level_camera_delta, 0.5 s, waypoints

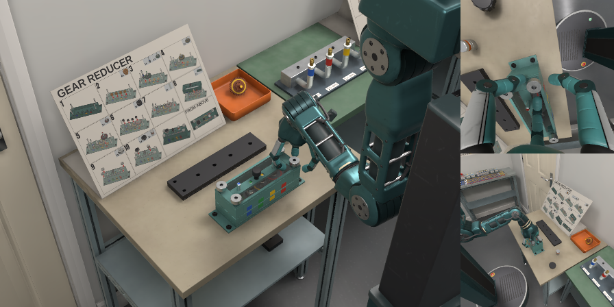R 146 1146 1118, -1 100 0, -10 0 -99, 46, tips 0 -32 152, 27 15 152, -27 16 153. Base. Camera 1243, -1 71 71, 100 1 0

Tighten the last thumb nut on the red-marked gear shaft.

R500500503500486500490t500504500i496498500m505497500 B500500500
